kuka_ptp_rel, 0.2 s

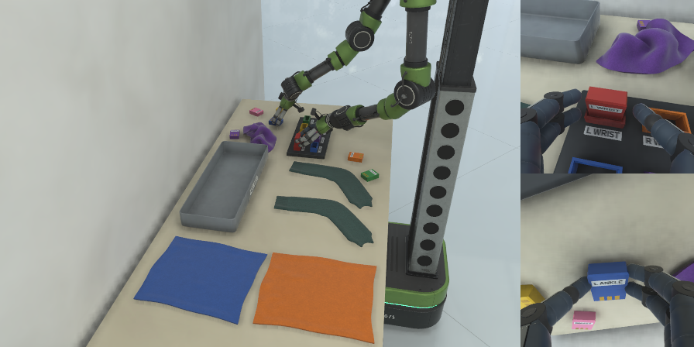R joints -16 21 38 -50 -70 -31, 587 -182 22, 41 -8 -91, 19 98 0, 36, tips 0 -26 145, 12 29 145, -12 27 147. L joints -37 -15 75 109 -2 2, 445 43 63, 80 11 -58, 10 -99 -5, 57, tips 0 38 145, 12 -37 147, -12 -37 146. Torso joints 828. Base. Camera 151 1810 1080, 22 -80 -55, -97 -23 -4

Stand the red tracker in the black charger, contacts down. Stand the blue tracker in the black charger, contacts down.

R: PTP_REL {A1 -0.40, A2 -3.38, A3 8.56, A4 1.48, A5 -3.32, A6 -3.59}
R: GRIP(22.0)
R: SET_thumb({thumb_x 0.0, thumb_y -5.9, thumb_z 3.1})
R: SET_index({index_x 0.0, index_y 4.9, index_z 1.9})
R: SET_middle({middle_x 0.0, middle_y 2.2, middle_z 1.3})
L: PTP_REL {A1 -0.47, A2 -0.46, A3 0.80, A4 -2.61, A5 0.48, A6 2.83}
L: GRIP(57.6)
